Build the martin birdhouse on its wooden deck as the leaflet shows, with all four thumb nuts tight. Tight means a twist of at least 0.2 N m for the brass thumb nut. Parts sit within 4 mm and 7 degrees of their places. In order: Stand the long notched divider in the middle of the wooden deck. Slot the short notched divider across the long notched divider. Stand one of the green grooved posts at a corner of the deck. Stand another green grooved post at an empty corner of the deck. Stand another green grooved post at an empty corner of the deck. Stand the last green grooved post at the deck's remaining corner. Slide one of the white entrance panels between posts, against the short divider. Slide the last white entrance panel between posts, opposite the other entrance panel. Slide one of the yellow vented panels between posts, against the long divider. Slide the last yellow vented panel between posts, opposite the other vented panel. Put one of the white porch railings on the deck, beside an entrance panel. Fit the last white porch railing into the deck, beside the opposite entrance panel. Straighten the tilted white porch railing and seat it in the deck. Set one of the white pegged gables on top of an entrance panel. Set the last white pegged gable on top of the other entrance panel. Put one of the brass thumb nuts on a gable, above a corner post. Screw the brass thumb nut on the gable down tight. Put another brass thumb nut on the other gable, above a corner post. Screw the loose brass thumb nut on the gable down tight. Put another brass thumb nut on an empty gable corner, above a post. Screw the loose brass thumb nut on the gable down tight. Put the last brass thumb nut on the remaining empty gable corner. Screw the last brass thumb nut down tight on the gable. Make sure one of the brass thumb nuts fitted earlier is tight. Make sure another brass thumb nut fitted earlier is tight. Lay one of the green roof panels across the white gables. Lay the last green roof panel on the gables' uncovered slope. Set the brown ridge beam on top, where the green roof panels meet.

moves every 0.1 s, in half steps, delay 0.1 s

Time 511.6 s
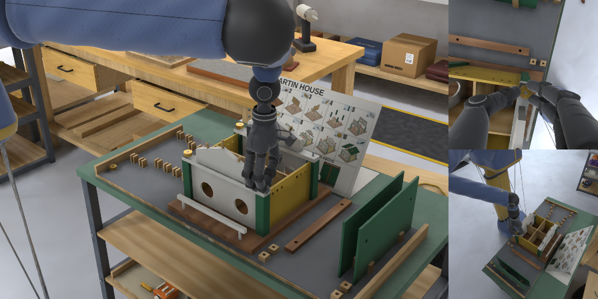C529 R519689560501600499441499419011t500484675i515516677m485520678e506557463

hold
Rt500517493i500490496m500480492
Rt500506498i500497499m500493498
Rt500499500i500501500m500501500
Rt500498500i500502500m500502500
Rt500497500i500503500m500503500
R493496502500502500500t500496500i500504500m500503500
R493496502t500494500i500506500m500503499
Ri500507500m500501499
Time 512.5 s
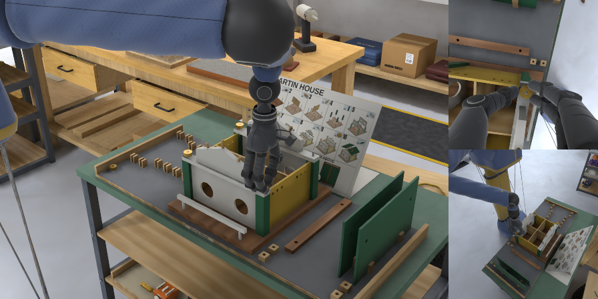C529 R519689560501600499440500420020t500479676i515520678m485525679e506557463

Rt500496500i500506500
Rt500498501m500499500
Ri500500501
Rt500499501
Ri500498500
hold
